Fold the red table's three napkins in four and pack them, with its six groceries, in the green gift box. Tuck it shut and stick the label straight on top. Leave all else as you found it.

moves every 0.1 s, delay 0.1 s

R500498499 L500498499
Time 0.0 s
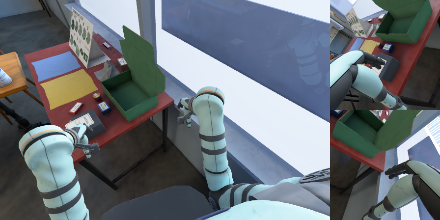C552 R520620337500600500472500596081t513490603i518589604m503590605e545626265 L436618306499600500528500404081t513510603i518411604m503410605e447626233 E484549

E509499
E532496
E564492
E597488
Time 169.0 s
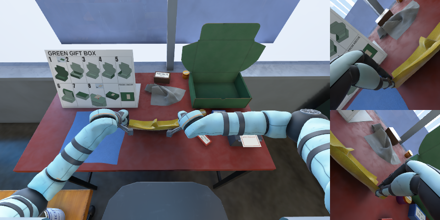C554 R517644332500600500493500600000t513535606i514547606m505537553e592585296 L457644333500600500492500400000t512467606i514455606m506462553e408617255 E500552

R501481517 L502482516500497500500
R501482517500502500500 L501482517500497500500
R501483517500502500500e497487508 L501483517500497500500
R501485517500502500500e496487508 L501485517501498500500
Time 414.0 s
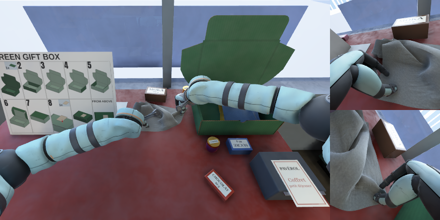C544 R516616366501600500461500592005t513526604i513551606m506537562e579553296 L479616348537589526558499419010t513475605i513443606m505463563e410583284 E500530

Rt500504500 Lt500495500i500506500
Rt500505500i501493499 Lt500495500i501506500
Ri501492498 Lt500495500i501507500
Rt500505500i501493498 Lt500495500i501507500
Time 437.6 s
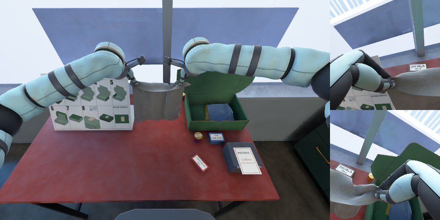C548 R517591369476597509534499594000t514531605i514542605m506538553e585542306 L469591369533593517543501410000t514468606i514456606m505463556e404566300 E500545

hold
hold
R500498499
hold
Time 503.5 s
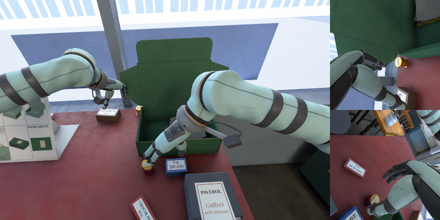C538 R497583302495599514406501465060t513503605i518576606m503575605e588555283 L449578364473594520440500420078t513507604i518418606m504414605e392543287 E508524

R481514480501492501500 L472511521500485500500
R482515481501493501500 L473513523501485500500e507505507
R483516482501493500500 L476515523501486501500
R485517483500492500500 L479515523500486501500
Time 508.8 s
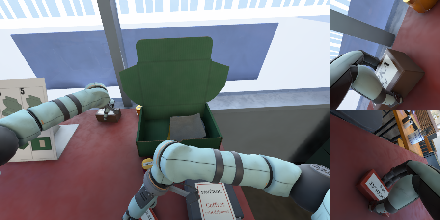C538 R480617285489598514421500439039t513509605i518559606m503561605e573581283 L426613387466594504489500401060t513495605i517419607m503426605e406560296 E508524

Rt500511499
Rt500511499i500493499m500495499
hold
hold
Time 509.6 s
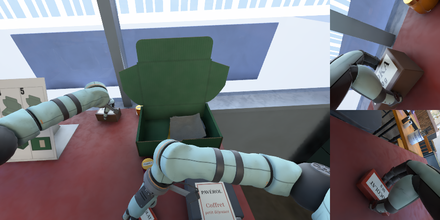C538 R480616285489598514421500439036t513511605i518559606m503559605e573580283 L426612387466594504489500401059t513494605i517418606m503425606e406559296 E508524

R501484499 L501483497
R501484499 L501484498
R501487499 L501487498
R501491500 L501490498
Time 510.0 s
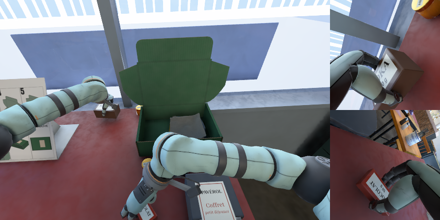C538 R480610285489598514421500439036t513511605i518559606m503559605e573576284 L426606387466594504489500401059t513494605i517419607m503425606e405556296 E508524

R501494499 L501493498e503496502
R501497499
hold
hold
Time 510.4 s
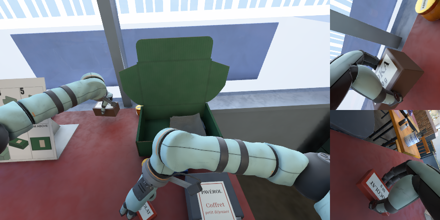C538 R480608285489598514421500439036t513511605i518559606m503559605e573574285 L426604387466594504489500401059t513494605i517419607m503425606e405554296 E508524

R502494500500501500500 L502492492500502500500
R504489502500502500500 L503485486500505500500
R506484504500503500500 L504478479500509500500
R508480505500504500500 L505474475500511500500
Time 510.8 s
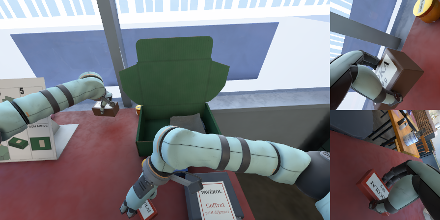C539 R481606286489598514420500440036t513511605i518559606m503559605e574573285 L427601384466594505486500401059t513494605i517419607m503425606e402553294 E508524

R509480506501504500500 L507474474500511500500
R510482508501504500500 L509477477500512500500
R510484508500504500500 L509482480500513500500
R511486508500504500500t501511499 L510486483500513500500
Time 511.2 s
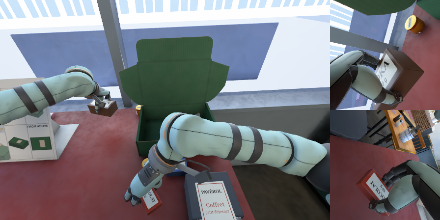C538 R485598290490598515417500445036t513511605i518559606m503559605e577567286 L430592374467594511469501405059t513494605i517419607m503425606e393547287 E508524

R511487508500505500500 L512489486499514500500
R512488509500506501500 L514491487499515500500
R513489509500506501500 L516492488500515500500
R513490509501506500500 L518492489500516500500
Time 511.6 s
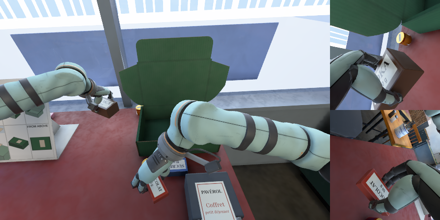C538 R489593294491598516412500452036t513511605i518559606m503559605e582563285 L435587368470594518449500414059t513494605i517419607m503425606e389545283 E508524

R514491509501506500500 L520493490500516500500
R514492509500505500500 L522493490500515499500
R515492510500506500500 L523494491500515500500
R515492511501506500500 L524495493500516500500
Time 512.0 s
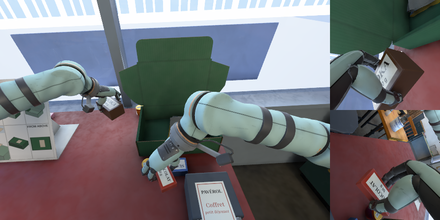C538 R495589298492598517409499459036t513511605i518559606m503559605e587561283 L443585364476594524430500428059t513494605i517419607m503425606e388545283 E508524

R515493511501506500500 L525495494500516500500
R515495511501506500500 L525496496500515500500e511502510
R515496511501506500500 L526497497500515500500
R515496511501507500500 L527498498500515500500
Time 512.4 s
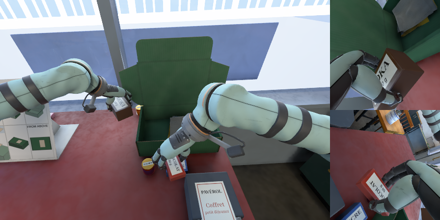C538 R502587304493598518405500468036t513511605i518559606m503559605e592559281 L454584363482594529415500447059t513494605i517419607m503425606e391546286 E508524

R516496513501507500500 L531499501500514500500
R517496515501508500500 L536499503500514499500
R518497515501508500500 L538499505500514499500t499492499i499500500m501506499
R518497515501508500500 L538500505500513500500
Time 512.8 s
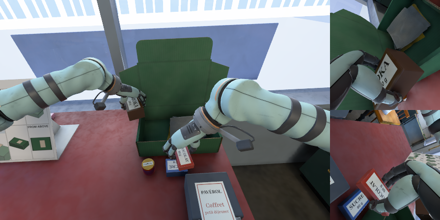C538 R508586311496598520402500479036t513511605i518559606m503559605e596558278 L468585364489594532406500467059t513494605i517419607m503425606e399549292 E508524

R516497514501508500500 L535501505501513500500
R513497512501508500500 L529501505501513500500
R510497508502507500500 L519502503500512500500
R507498505502506500500 L512504502500510500500
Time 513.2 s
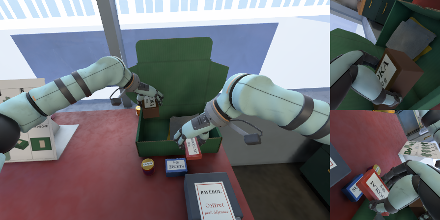C538 R515586317498598522400500491036t513511605i518559606m503559605e600558276 L483586367496594534401500487059t513494604i517417606m504426605e411553299 E508524

R504498503501504500500 L506509501
R502498502 L502514500501501500500
R502498501 L501519500
R502498501 L501523500
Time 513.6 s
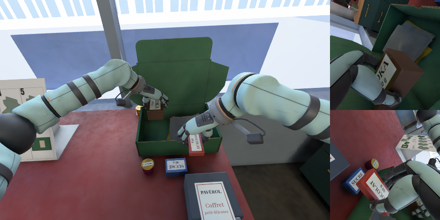C538 R517586319499597523400500497036t513511605i518559606m503559605e601557275 L486590368499594534400500496059t513494604i517417606m504426605e415557301 E508524

L501520499
L500514498
L500506498t499492500i501501500
hold
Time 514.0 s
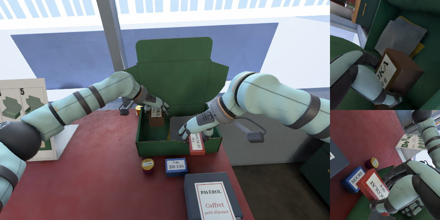C538 R518586320499597523400500497036t513511605i518559606m503559605e601557275 L487600368499594534400500496059t513494604i517417606m504426605e415562300 E508524

L500498499
Lt499491500i500503501m500507500
R500499499m501495498
hold
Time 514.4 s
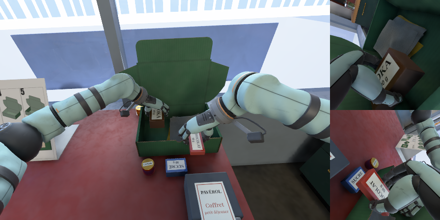C538 R518585320499597523400500497036t513511605i518559606m503559605e601557275 L487601368499594534400500496059t513493605i518419606m504425605e416562300 E508524

L499498498
R499499498
hold
hold
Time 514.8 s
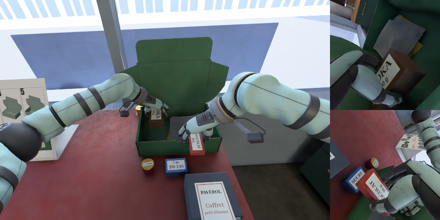C538 R518586320499597523400500497036t513511605i518559606m504559605e601558275 L487601368499594535400500496059t512494605i517419607m504426606e415562300 E508524

hold
L500501499
L500504499
L500508499t501490499m499506499e503503501
L501511499
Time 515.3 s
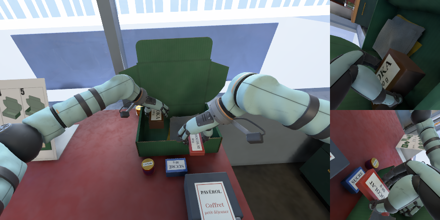C538 R518586320499597523400500497036t513511605i518559606m504559605e601558275 L487602368499594534400500496059t512494605i517419607m504426606e416563300 E508524

L501511499
L501512498
L500512498
L500511498
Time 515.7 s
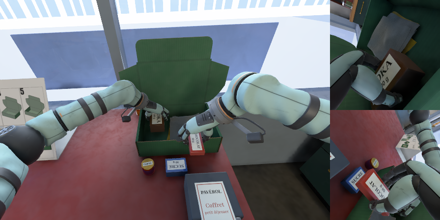C538 R518586320499597523400500497036t513511605i518559606m504559605e601557275 L487607368499594535400500496059t513494604i517419607m503427606e416565300 E508524

L501509499
L501506499
L500502499
hold
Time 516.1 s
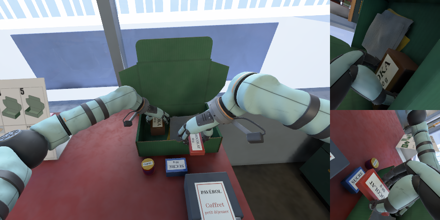C538 R518586320499597523400500497036t513511605i518559606m504559605e601557275 L487612369499594534400500496059t513494604i517419607m503427606e417568300 E508524

hold
L500499498t499492500i500502500m500504499
Lt500497500i500501500m500501500
Lt500501500i500499500m500499500
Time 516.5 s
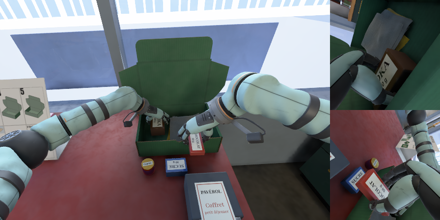C538 R518586320499597523400500497036t513511605i518559606m504559605e601557275 L487613369499594534400500496059t513494604i517419607m503426606e417568300 E508524

Lt500501500m500498500
Lt500501500i500497499m500497500
Lt500502500m500497500
Lt500503500m500496500
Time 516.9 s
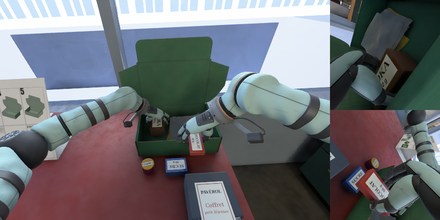C538 R518586320499597523400500497036t513511605i518559606m504559605e601557275 L487613369499594534400500496063t513497604i517418606m503425605e417568300 E508524

Lt500503500
hold
Li501496499
Lt500499500i501496499
Lt501500500
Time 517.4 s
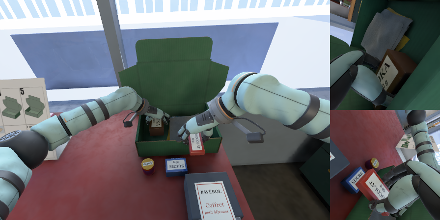C538 R518586320499597523400500497036t513511605i518559606m504559605e601557275 L487613369499594535400500496067t513500604i517420607m503421605e417568300 E508524

Lt500503500i500495499m500497500
Li500495499
Rt502511499
hold
Li501500500
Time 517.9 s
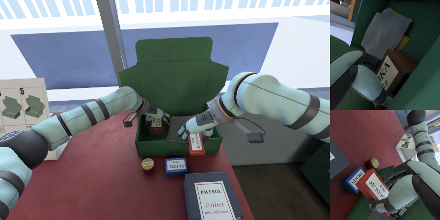C538 R518586320499597523400500497036t513511605i518559606m504559605e601557275 L487613369499594535400500496073t513503604i517415606m503419605e417568300 E508524

L500497499i500501500
R500498500 L500493499i500502500
R499498501 L500487498i500500499
R499498502t499512499 L500480497
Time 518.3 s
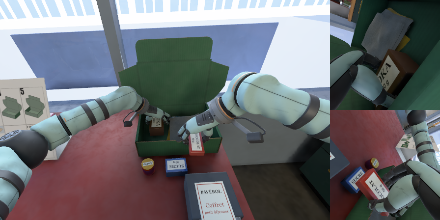C538 R518586320499597523400500497036t515511605i518559606m504559605e601557275 L487612369499594534400500496072t513503604i517419607m503418605e417567300 E508524

R498498503 L500476497
R498498504 L501475497
R497499505 L501475497
R497499506 L498474495498496499500
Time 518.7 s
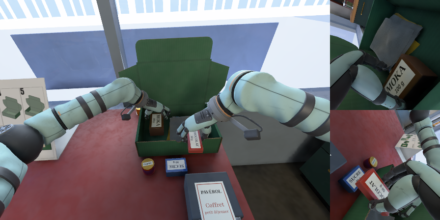C538 R517585322499597523400500497036t514511605i518559606m504559605e600557276 L487603368499594535400500496072t513504604i517420607m503418605e416563300 E508524

R497498507 L495473493495491499500i500496498
R495498508 L489472490494488499500
R494498510 L482473487493486498500
R495498511 L478476486492485498500e482479492
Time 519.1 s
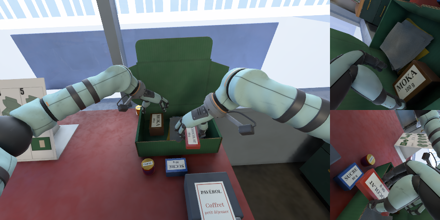C538 R516585325499597523400500497036t514511605i518559606m504559605e597558278 L486593366497595530401501487072t513504604i517420607m503418605e412556299 E508524

R495498510 L477481487492485498500
R495498510 L479488491492485497500
R496499511 L482494495492486495500
R497499511 L482497496493486494500
